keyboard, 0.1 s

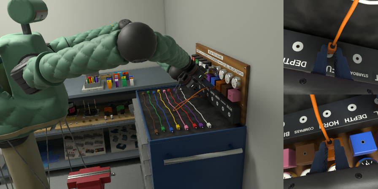R 316 429 1132, 69 72 8, -12 0 99, 14. L 305 526 1268, 69 72 8, -12 1 99, 14. Camera 587, -4 37 93, 100 10 0

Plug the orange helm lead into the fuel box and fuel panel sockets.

R> d3 x14 L> d3 x13
